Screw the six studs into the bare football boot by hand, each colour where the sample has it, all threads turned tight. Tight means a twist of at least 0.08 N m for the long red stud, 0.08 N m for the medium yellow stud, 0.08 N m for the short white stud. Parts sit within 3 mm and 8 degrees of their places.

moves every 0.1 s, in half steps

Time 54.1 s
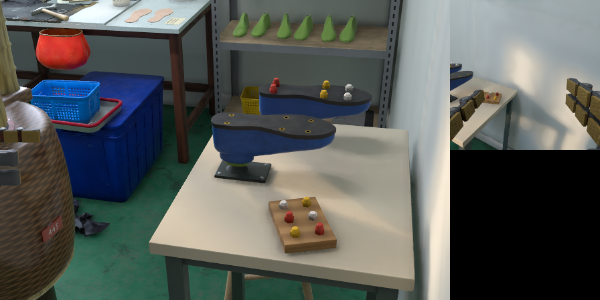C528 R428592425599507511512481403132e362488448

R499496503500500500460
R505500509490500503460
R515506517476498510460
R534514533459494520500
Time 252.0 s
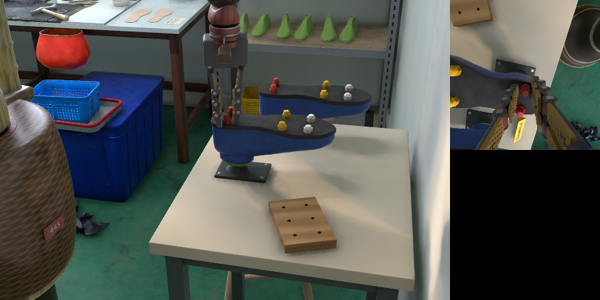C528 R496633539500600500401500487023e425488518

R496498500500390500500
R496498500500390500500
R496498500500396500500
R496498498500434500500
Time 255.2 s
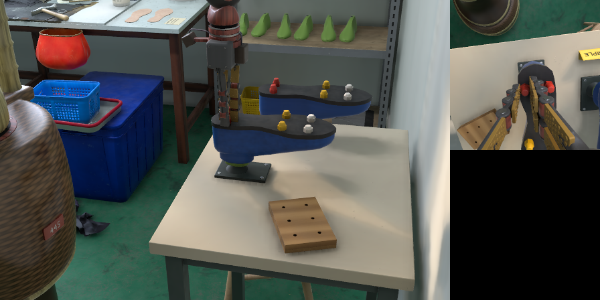C528 R496633539500600500542500591016e426488518

R497498499500616500500
R497498499500616500500
R497498499500616500500
R497498499500614500500
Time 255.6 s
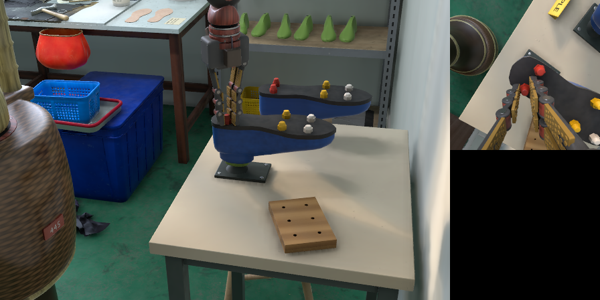C528 R496633539500600500595500530016e426488518

R497498499500616500500
R497498499500612500500
R497498499500596500500
R497498499500580500500
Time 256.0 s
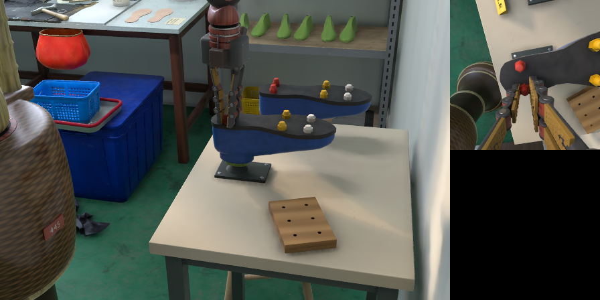C528 R496633539500600500589500455016e426488518

R497498499500572500500
R497498499500566500500
R500498500500542500500
hold
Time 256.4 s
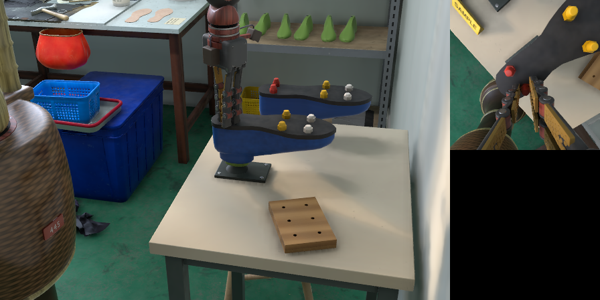C528 R495633539500600500563500422016e426488518

hold
hold
R499498498500500500513
hold
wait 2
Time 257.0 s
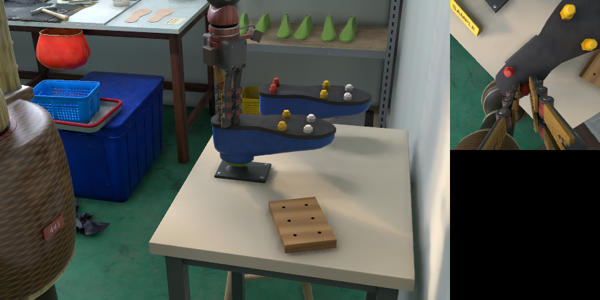C528 R495633539500600500562500421016e426488518

hold
hold
hold
R497498499
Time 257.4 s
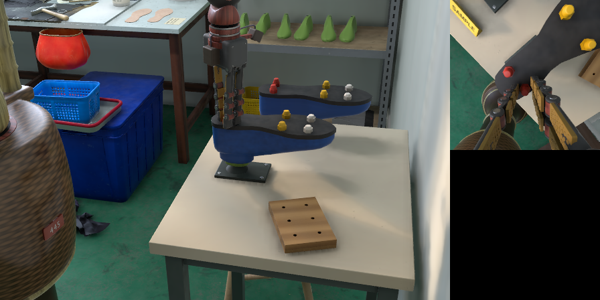C528 R496633539500600500561500421028e426488518

R497494499
R497488499
R497476499
R497462499
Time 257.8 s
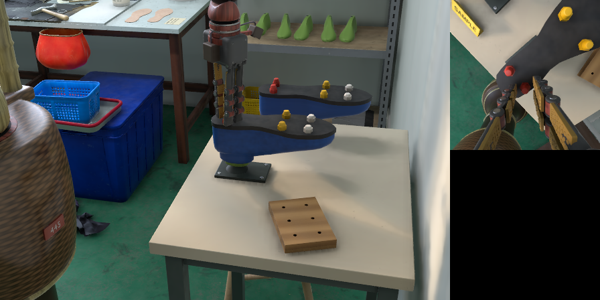C528 R496630539500600500562500421029e425487518

R499448498501500495500
R502438499504500491500
R508430502504500484500
R516430504507500477500
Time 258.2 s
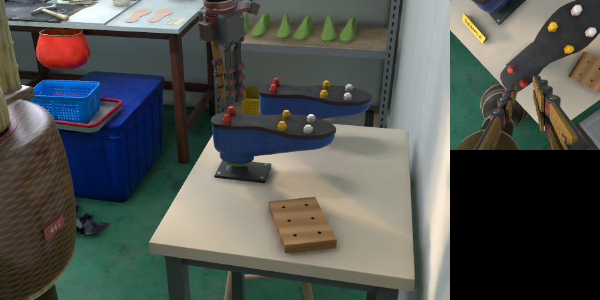C528 R497618539509600502561496421029e416481516

R523434507509500472500
R527440507509500472500
R528448509508500470500
R526460508509500469500
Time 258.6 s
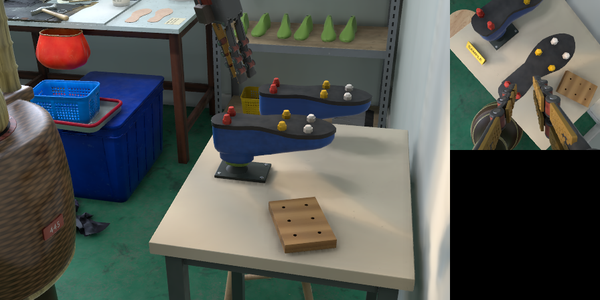C528 R503606541530595509560488421029e404476512

R519470505510500473500
R511478503506500480500
R505486501503500486500
hold
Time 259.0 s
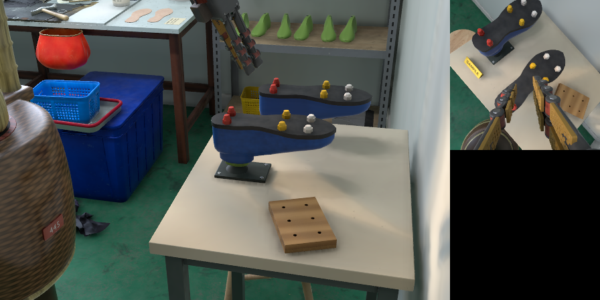C528 R506603542542590512558484420029e399475511

hold
hold
hold
hold
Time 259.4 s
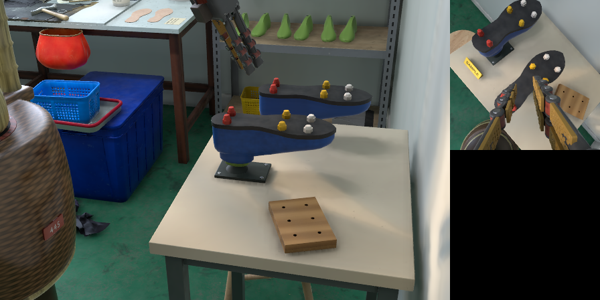C528 R506603542542590512558484420029e399475511

hold
hold
hold
hold
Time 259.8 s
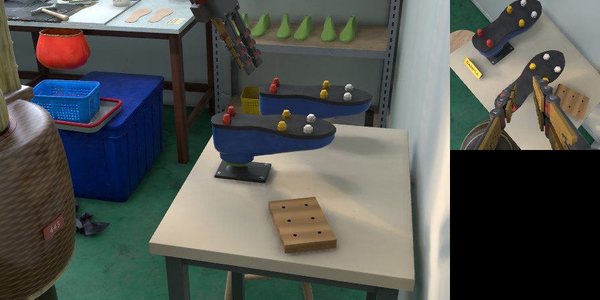C528 R506603542542590512558484420029e399475510

done
